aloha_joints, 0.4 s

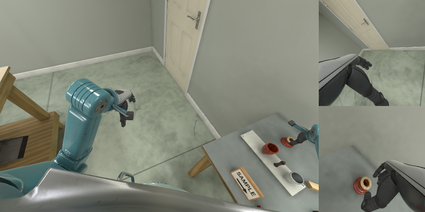R joints 25 37 5 52 9 -52 41, 462 -635 58, 0 0 -100, 55 -83 0, 31, tips 15 15 108, 16 78 109, 6 44 66. L joints 15 15 -19 143 5 -115 26, 368 180 268, 0 0 -100, -100 0 0, 96, tips 15 12 123, 21 -106 124, 4 -106 125. Torso joints 426. Base. Camera 107 12 675, 60 10 -80, 16 -99 0
[0.269, 0.256, -0.336, 2.500, 0.090, -2.010, 0.450, 1.00, 0.015, 0.012, 0.123, 0.021, -0.106, 0.124, 0.004, -0.106, 0.125, 0.428, 0.649, 0.081, 0.903, 0.156, -0.906, 0.709, 0.33, 0.015, 0.015, 0.108, 0.016, 0.078, 0.109, 0.006, 0.044, 0.066, 0.426, 0.000, 0.000, 0.000]

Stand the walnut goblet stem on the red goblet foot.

[0.271, 0.256, -0.336, 2.500, 0.090, -2.012, 0.450, 1.00, 0.015, 0.012, 0.123, 0.021, -0.106, 0.124, 0.004, -0.106, 0.125, 0.243, 0.683, 0.119, 1.203, 0.193, -1.056, 0.790, 0.35, 0.015, 0.013, 0.110, 0.016, 0.081, 0.110, 0.006, 0.044, 0.073, 0.426, 0.000, 0.000, 0.000]
